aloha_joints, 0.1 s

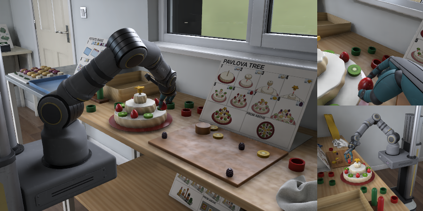R joints 56 46 65 109 -24 15 13, 542 91 95, -6 49 -87, 99 11 0, 13, tips 13 22 104, 13 58 105, 6 38 52. Torso joints 469. Base. Camera -300 -832 515, 63 71 -32, 75 -66 -1
[0.978, 0.805, 1.138, 1.897, -0.422, 0.262, 0.224, 0.17, 0.013, 0.022, 0.104, 0.013, 0.058, 0.105, 0.006, 0.038, 0.052, 0.469, 0.000, 0.000, 0.000]

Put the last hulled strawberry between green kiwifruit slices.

[0.913, 0.852, 1.109, 1.898, -0.441, 0.236, 0.202, 0.00, 0.013, 0.029, 0.102, 0.014, 0.051, 0.103, 0.006, 0.038, 0.052, 0.469, 0.000, 0.000, 0.000]
